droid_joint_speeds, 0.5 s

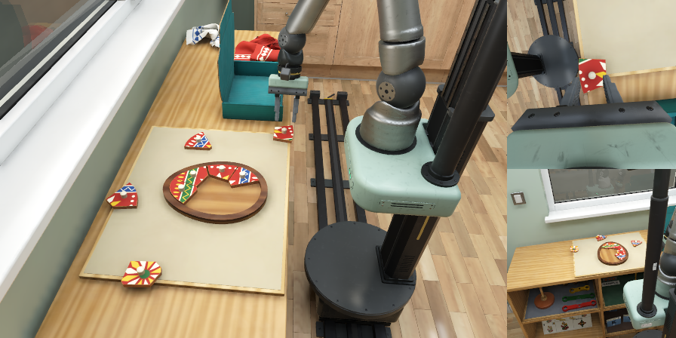R joints 48 16 22 142 19 32 -131, 320 -79 73, 1 30 -95, 100 -5 0, 40. Torso joints 452. Base. Camera 334 895 739, 6 -74 -67, -100 -9 0

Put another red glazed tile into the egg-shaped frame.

[-0.05, 0.20, 0.01, 0.04, 0.01, -0.25, 0.00, 0.64, 0.000, 0.000, 0.000, 0.000]
